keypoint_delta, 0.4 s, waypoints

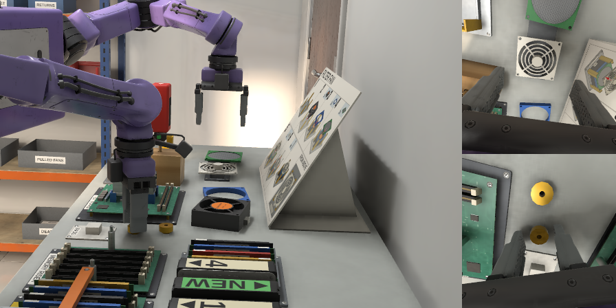R -157 391 1048, 0 100 0, 39 0 -92, 42. L -13 280 1455, 0 100 -1, 100 0 -2, 94. Base. Camera 415, 1 24 97, 100 -4 0

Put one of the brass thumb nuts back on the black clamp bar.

R500509500500501500499501500 L500500500500500500500500500 B500500500
